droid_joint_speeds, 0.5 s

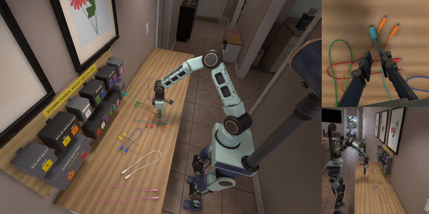R joints 41 42 31 104 -32 46 -5, 480 -153 89, -6 -2 -100, -22 97 -1, 20. Torso joints 442. Base. Camera 335 625 992, 13 -69 -71, -97 -25 7

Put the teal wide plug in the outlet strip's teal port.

[0.02, 0.04, -0.03, 0.02, -0.01, -0.10, 0.02, 0.85, 0.000, 0.000, 0.000, 0.000]
